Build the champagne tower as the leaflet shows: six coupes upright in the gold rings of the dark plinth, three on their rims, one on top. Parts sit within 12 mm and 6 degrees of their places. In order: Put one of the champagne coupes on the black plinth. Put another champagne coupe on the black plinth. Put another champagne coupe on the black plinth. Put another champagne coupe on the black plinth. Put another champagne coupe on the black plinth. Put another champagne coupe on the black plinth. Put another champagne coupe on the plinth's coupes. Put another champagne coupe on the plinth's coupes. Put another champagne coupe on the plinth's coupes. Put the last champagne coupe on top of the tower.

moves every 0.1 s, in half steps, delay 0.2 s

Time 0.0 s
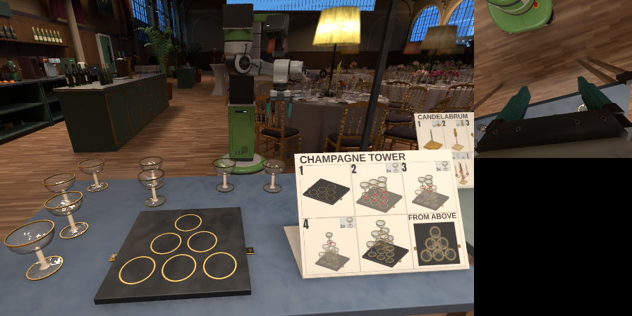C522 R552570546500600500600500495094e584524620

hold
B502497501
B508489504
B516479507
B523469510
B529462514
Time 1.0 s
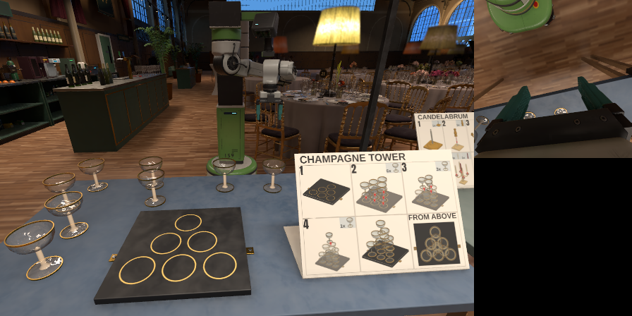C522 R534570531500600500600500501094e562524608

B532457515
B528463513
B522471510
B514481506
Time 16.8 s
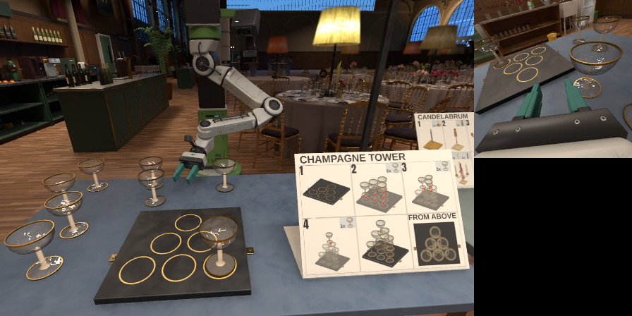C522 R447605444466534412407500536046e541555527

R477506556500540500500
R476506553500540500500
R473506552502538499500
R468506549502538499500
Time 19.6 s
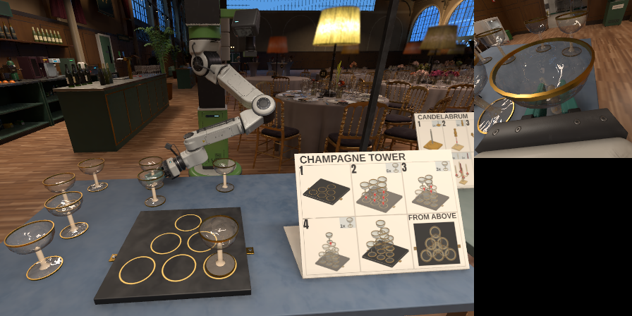C522 R406616463414534462460500591027e528550495

hold
hold
hold
hold
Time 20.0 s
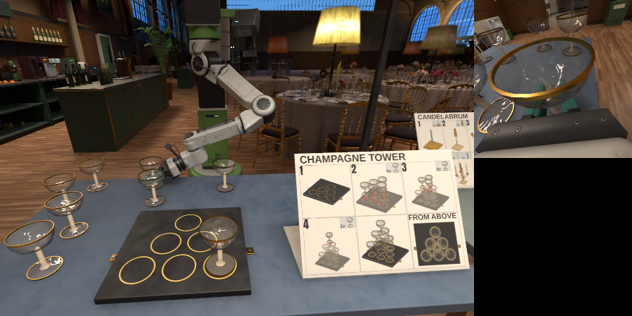C522 R406616462414534461459500591027e528550496

hold
hold
hold
hold
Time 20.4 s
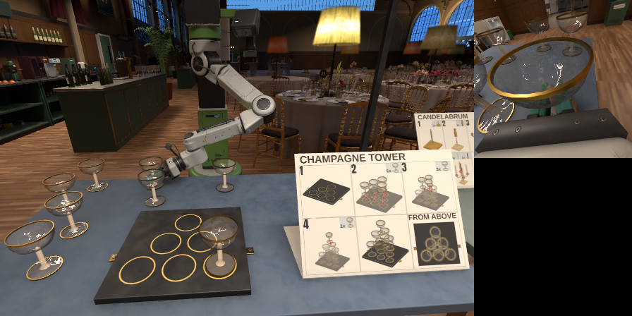C522 R407616462414534461459500591015e528550496

hold
R500482500
R503464501
R512446497500496500500
R527438493500490500500
R553438487500482500500
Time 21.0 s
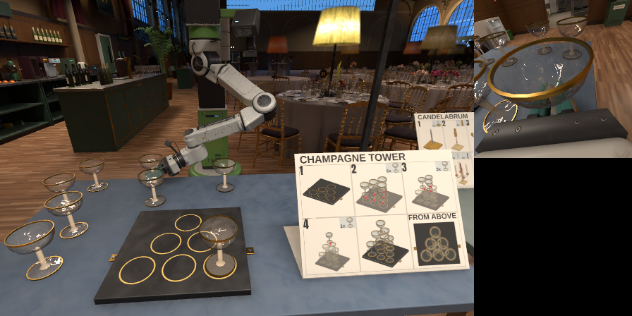C522 R408610462415534460458500591015e530545493

R576444480500472500500e556460553
R590450472500466500500e557470572
R594456465498464501500e550472571
R591462453498462501500e538474558
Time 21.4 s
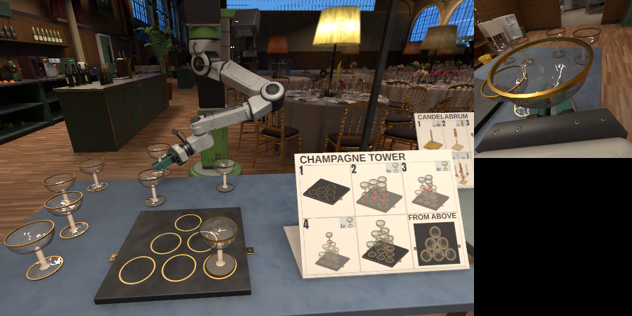C522 R422598458423534446442500581015e540536502

R584464445500462500500e529478545
R575470433500462500500e516484524
R564478423500462500500e503494503
R554488409498462501500e491506482
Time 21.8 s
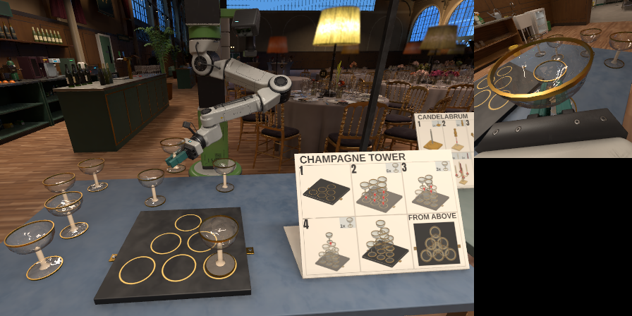C522 R440591447441534427422500563015e546531511

R544494400500464500500e480512465
R533502394500464500500
R528508392499464498500
R526514393499466498500
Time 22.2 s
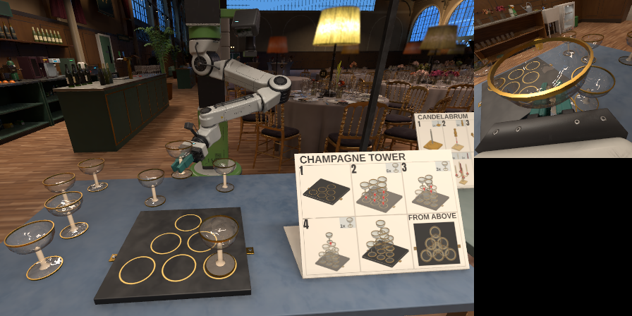C522 R449590426462534414409500541015e543533505

R525518395500466500500
R525522395500468500500
R523524396500468500500
R524524398500468500500
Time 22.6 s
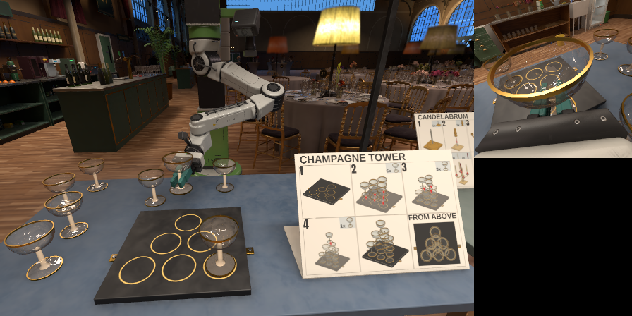C522 R455593404484534407402500517015e533539494

R523526400500466500500
R523524402499468498500
R521522408499470498500
R517518420498474501500
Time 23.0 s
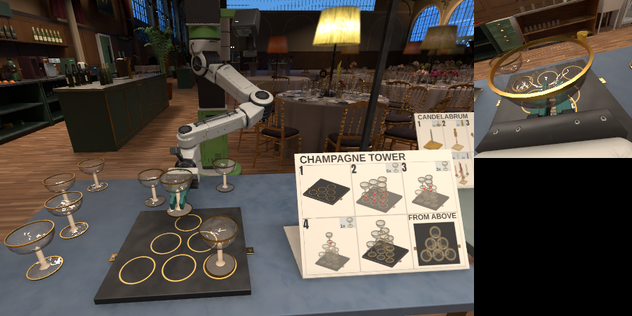C522 R460599383506534406400500494015e520545483

R513514436498480501500
R509510453499486498500
R506506467499490498500
R501504482500494500500
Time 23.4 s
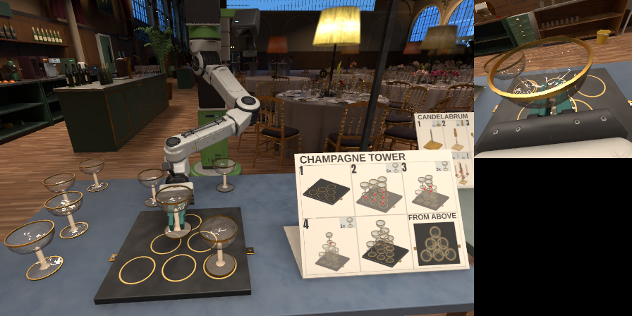C522 R463602369520534408402500478015e507548475

hold
R500498500
hold
hold
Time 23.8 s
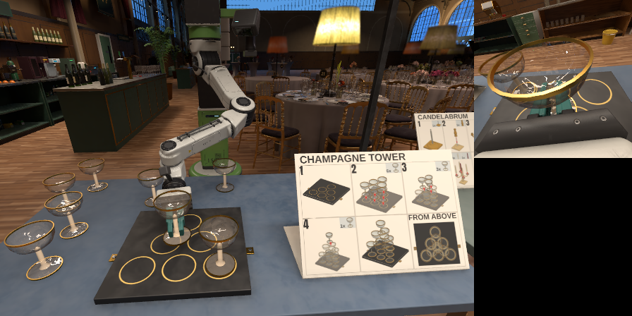C522 R463603366523534409403500476015e505548474

hold
R504502483
R509506464
R513508452
R512508450
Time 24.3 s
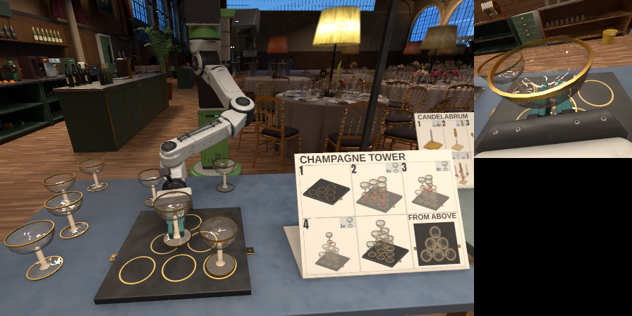C522 R464604363523534409403500476015e503548472

R511508452
R510510460
R509514468
R506520476
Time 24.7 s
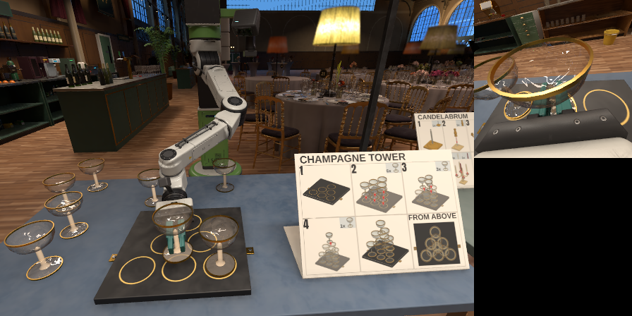C522 R467606353523533409403500476015e495547468

R503522486
R502520495
R500516500
R498512501500500500517
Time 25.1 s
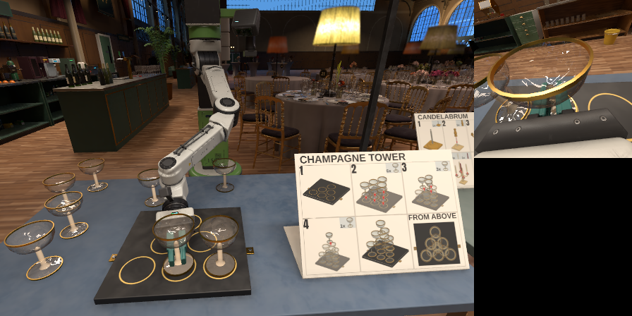C522 R468610349523533409403500476015e490548467

hold
hold
hold
hold
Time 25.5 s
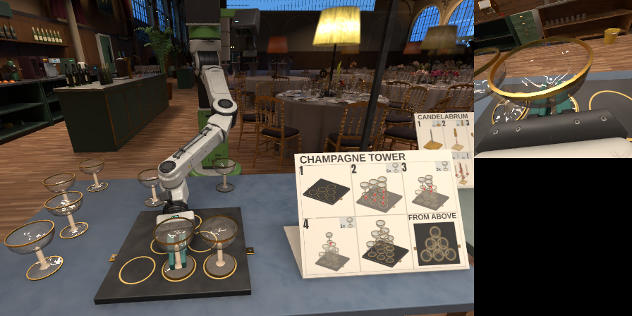C522 R468612349523533409403500476020e488549467

hold
hold
hold
R495494515500500500514
R492486533
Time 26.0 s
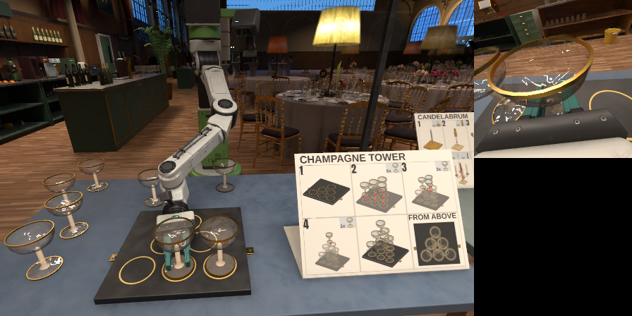C522 R468612349523533409403500476032e488549467

R487480553
R483474569
R478468584
R479464592500502500500
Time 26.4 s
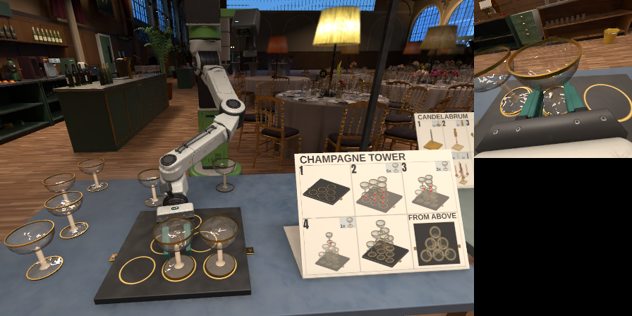C522 R465608359523534409403500476046e499550472

R483466597499512498500
R489472601499522498500
R492482603500528500500
R488490604500528500500
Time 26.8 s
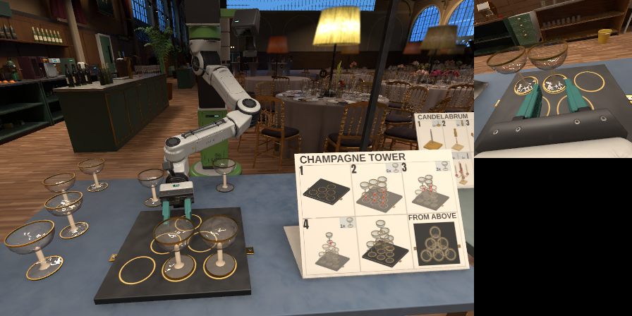C522 R462601380516533407401501484046e515549481

R482500604500522500500
R475508605500518500500
R472512602500516500500
R472512602500514500500
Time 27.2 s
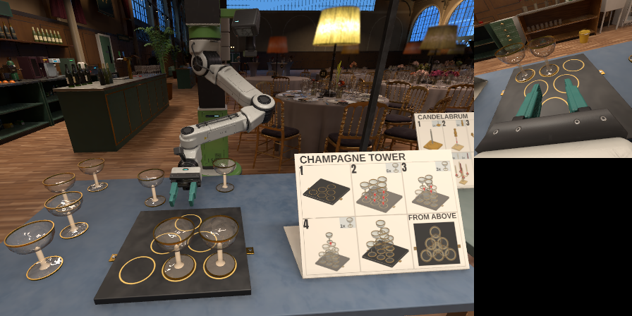C522 R458601401500534406400501500046e527549493

R473512604500516500500
R475510605500520500500
R477510604500524500500
R478512601500530500500
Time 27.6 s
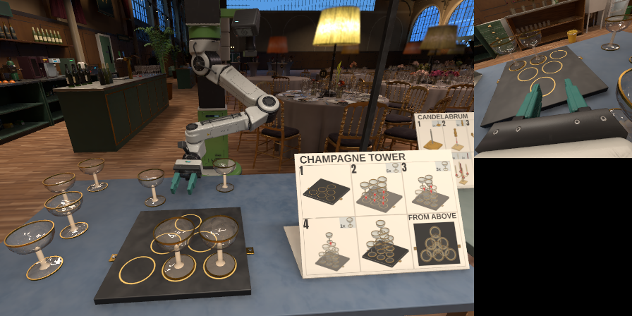C522 R453603423488534407401501513046e534550503

R474512592502534499500
R469510577502536499500
R456510556500536500500
R448510536500534500500
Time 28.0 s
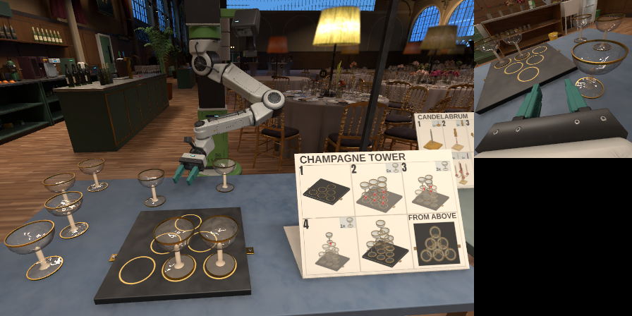C522 R447606442468534412406501535046e540545510

R447510519500530500500
R452506509500524500500
R460504501501518502500
R470502499501512502500
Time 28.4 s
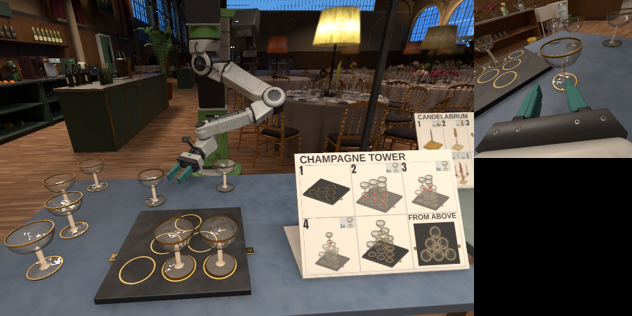C522 R437608448450534421416501554046e539543505

R484502498500506500500
hold
hold
hold
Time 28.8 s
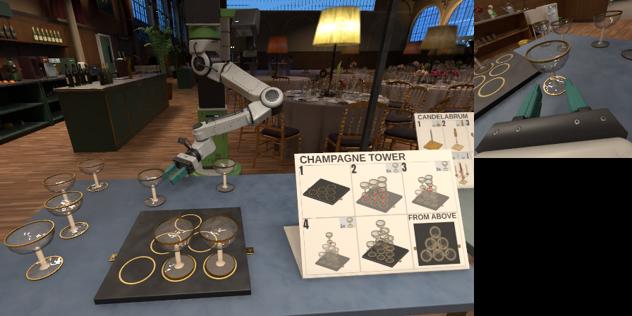C522 R433608448445534424419500559046e537543502

R490504487
R480512471
R471518460
R466520453
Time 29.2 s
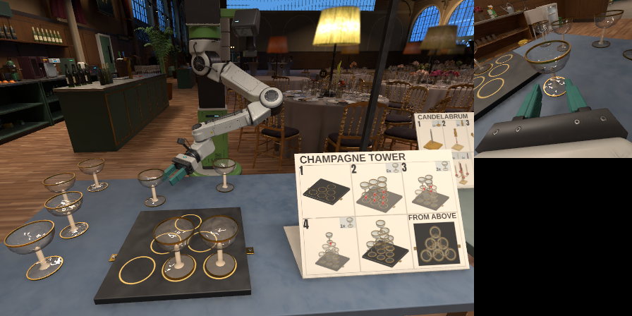C522 R431609445445534424419500559046e535544500

R466520453502502499500
R468520457502502499490
R474516463500500500500
R477512470500500500481
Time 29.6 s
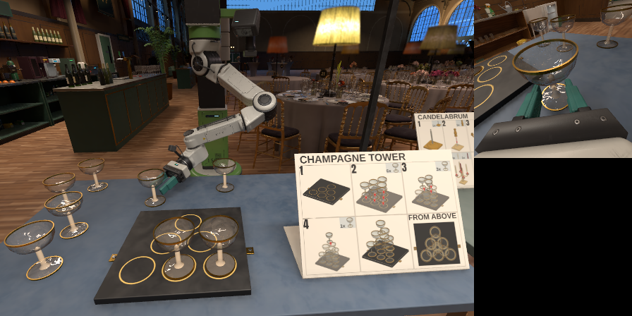C522 R424614435444535424419500559046e527547492

R482510477500500500500
R489506483
R494504491
hold
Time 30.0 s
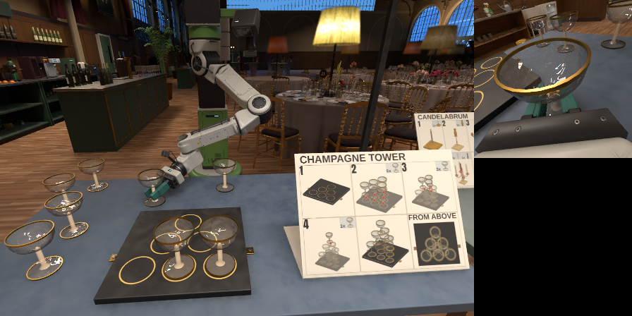C522 R420616430445534424419500559027e523549488

hold
R500498500500500500473
hold
hold
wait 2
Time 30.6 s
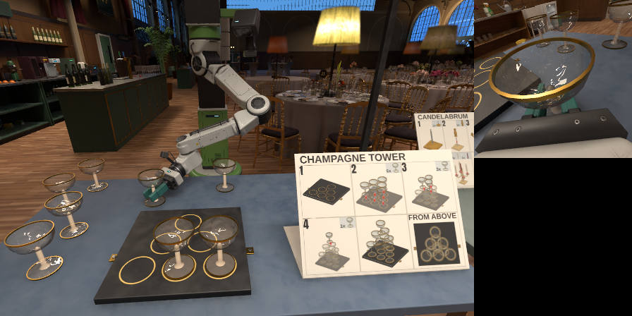C522 R420616429445534424419500559023e522549488

hold
hold
hold
R500482500
R502464499
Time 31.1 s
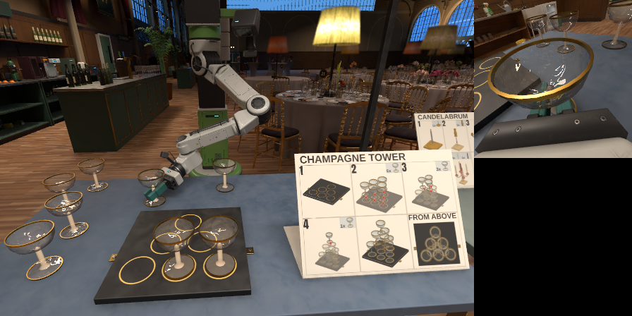C522 R420616429444534424419500559015e522549488

R503448492500498500500
R504444479500494500500
R513454456500486500500
R519468434500480500500
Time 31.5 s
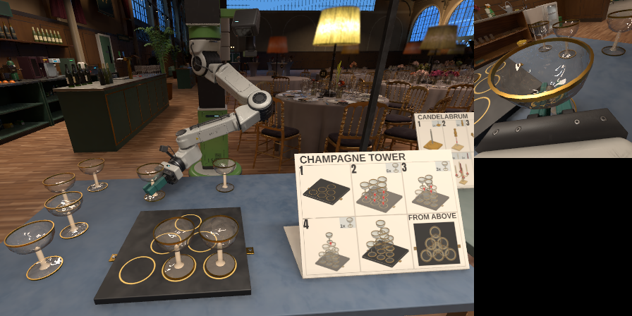C522 R421607427446535423418500557015e524542485

R527482412500472500500
R533490399500468500500
R535496393500466500500
R534498392498466501500
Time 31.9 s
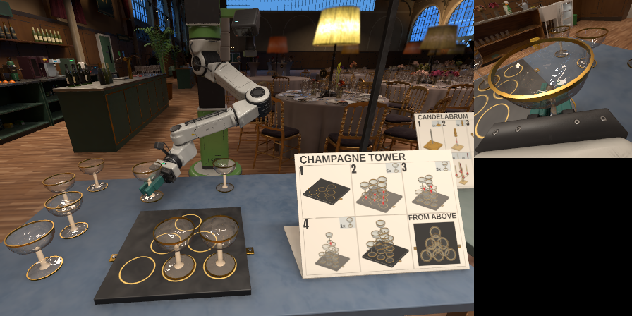C522 R426603410461535415409500542015e520540480

R534498392498466501500
R535500393500466500500
R536500397500466500500
R533498405500468500500
